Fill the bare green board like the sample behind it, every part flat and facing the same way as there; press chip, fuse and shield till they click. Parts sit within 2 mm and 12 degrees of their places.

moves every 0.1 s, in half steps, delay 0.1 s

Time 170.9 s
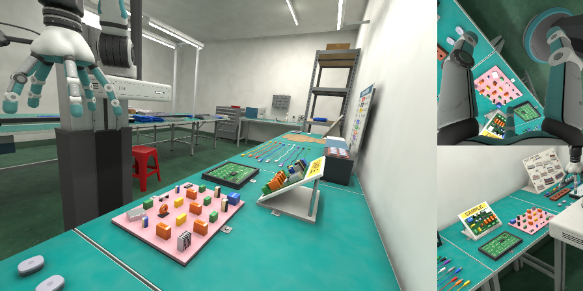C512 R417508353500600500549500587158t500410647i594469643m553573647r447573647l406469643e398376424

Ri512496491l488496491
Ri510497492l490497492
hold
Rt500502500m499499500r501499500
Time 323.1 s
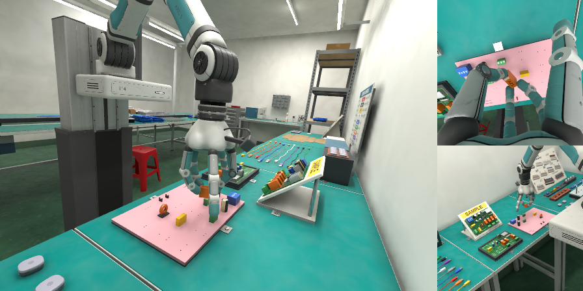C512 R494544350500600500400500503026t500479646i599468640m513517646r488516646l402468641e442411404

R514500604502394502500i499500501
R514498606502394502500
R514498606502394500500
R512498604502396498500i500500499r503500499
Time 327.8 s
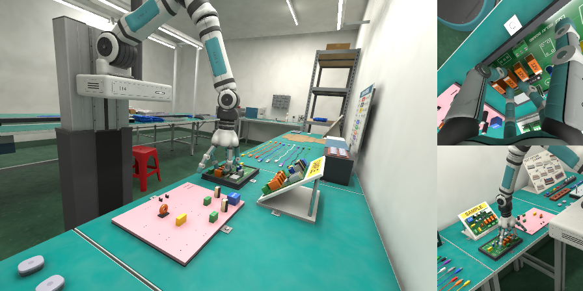C512 R504559424499600498586500449029t500478646i601467638m513519646r487517647l399467638e459406438

Rt500496500m502503500r498503500
Rt500497500
Ri503499498r498503500l497499498
Rt500498500i507498495m501501500l493498495
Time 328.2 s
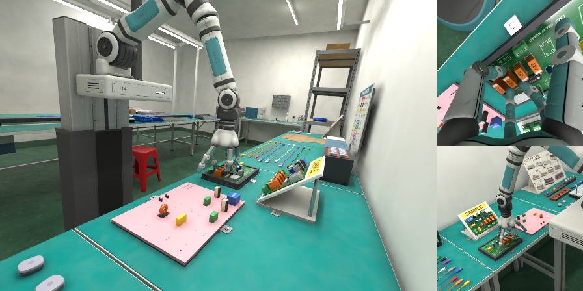C512 R504559424499600498586500449035t500474646i601467638m515521646r485520647l399467638e459406438

Ri509497493r499502500l492497494
Ri508497494l493497494
R498496498i505498495l494498495
Ri503499497
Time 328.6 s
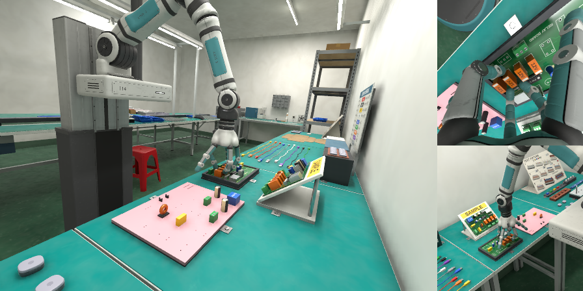C512 R504559424499600498586500449038t500473646i611464631m516522646r484522647l391464632e459406438

R498492500t500500501i502499498
R496484500i503499498
R496480500i504499496l499500499
R496482500i502500498
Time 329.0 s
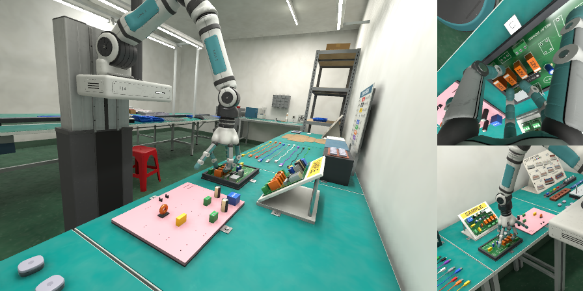C512 R504557423499600498586500449038t500473647i611464631m516522646r484522647l388464630e458405438

R498486500
hold
hold
hold
R498494500502502500500t500504500m498497500r502497500
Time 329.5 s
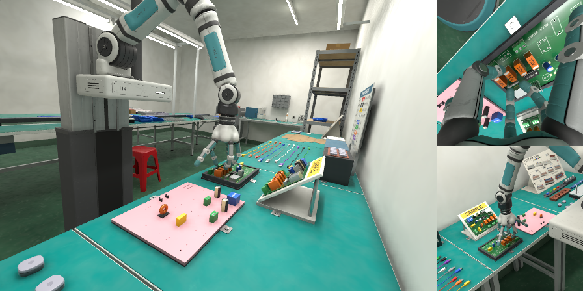C512 R504554423499600498586500449038t500473647i613464629m516522646r484522647l387464629e457403438

R496488498504502498500t500506500m497496500r503496500
R495484487502500498500r503496500
R493484473t500505500m497496500r503495500
R490490450t500503498i499500501m499498499r502497499l501500501
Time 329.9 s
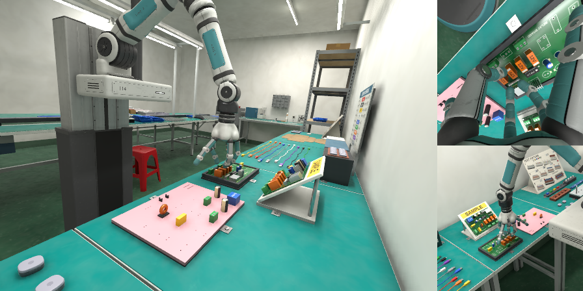C512 R504552422500600500586500448029t500478647i613464629m513518647r487519647l387464629e455402437

R486496430500498500500t500505497i495501505m498496498r503496498l504501503
R481498415t500501500i500499500m500499500r500499500l500499500
R480498407t500499501i501500499m500499501r500500501l499500499
R481498405m500500501
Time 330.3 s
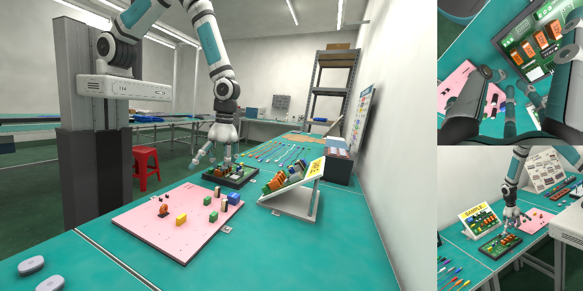C512 R501552405500600500586500449022t500482646i611464631m512516646r489515646l389464630e453402430

R480498407
R481498405500498500500i502499498
R481502405
R482514413
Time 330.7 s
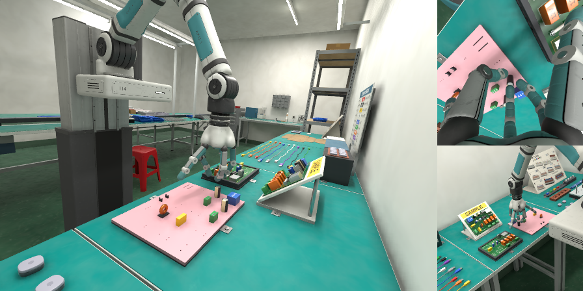C512 R497552384500600501586500450024t500480646i611464631m512516647r488516647l387464629e449405419

R485526424i501500499
R488526444
R492518467498498500500
R496508485
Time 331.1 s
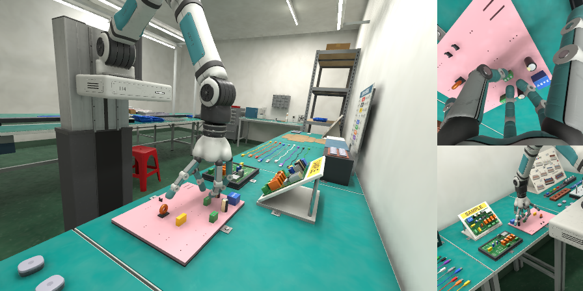C512 R495557370500600501587501450024t500480646i612464630m512516647r488516647l387464629e448412409

Ri502499498
hold
hold
Ri501500499
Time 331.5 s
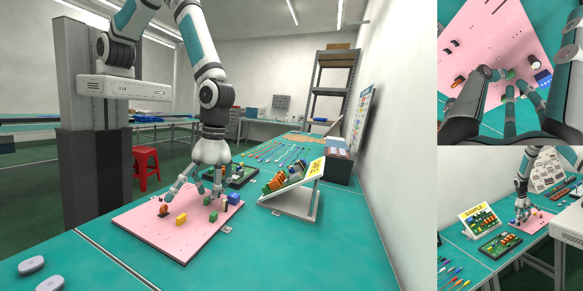C512 R494558369500600500587500450024t500480646i613463630m512516647r488516647l387464629e448413408

hold
R500498502
hold
Ri502499498
hold
Ri502499498
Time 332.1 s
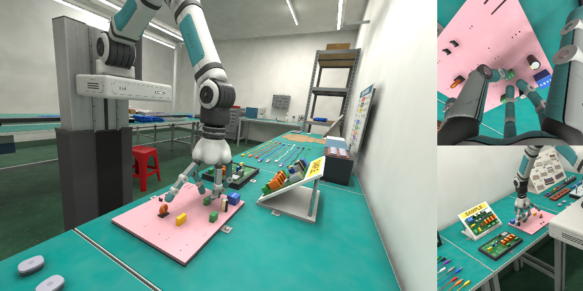C512 R495558369500600500587500450024t500480646i612464630m512516647r488516647l387464629e448413408

R498500500
R498508500
R498518500
R498518500
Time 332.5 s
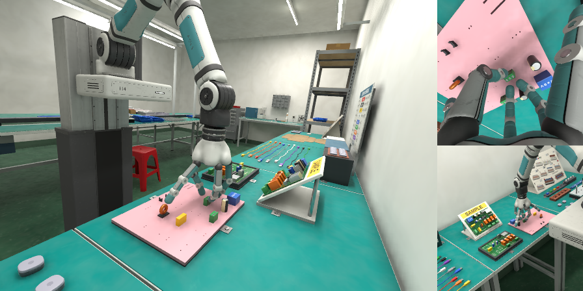C512 R495559369500600500587500450024t500480646i613463629m512516647r488516647l387464629e448414408

R498514500
hold
R498502502
hold
